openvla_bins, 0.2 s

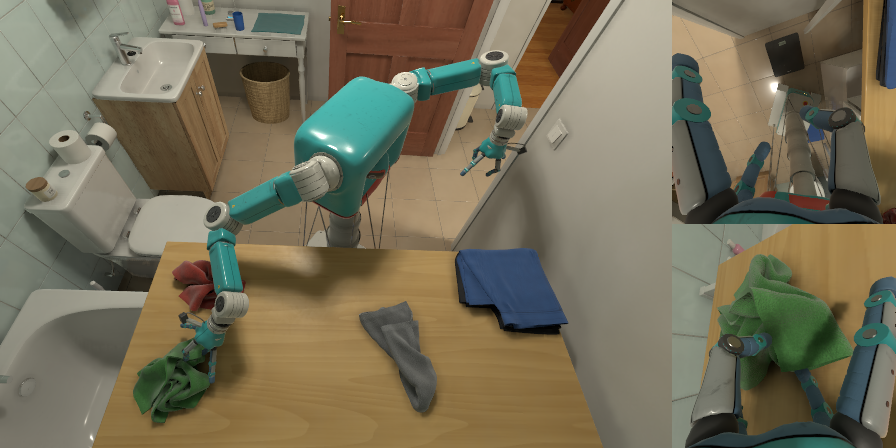R -405 377 938, -59 75 31, 51 5 86, 40, tips 0 -27 123, 96 0 108, 0 26 123, -92 0 112. L 523 -202 1163, -4 57 82, 47 74 -49, 50, tips 0 32 123, 96 0 108, 0 -32 123, -96 0 108. Base. Camera 1881, 4 -57 -82

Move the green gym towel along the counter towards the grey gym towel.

128 128 128 128 128 128 58 128 133 128 128 128 128 128 124 128 128 128 128 128 128 128 128 128 128 101 128 128 128 128 128 128 128 128 128 128 128 128 128 128 128
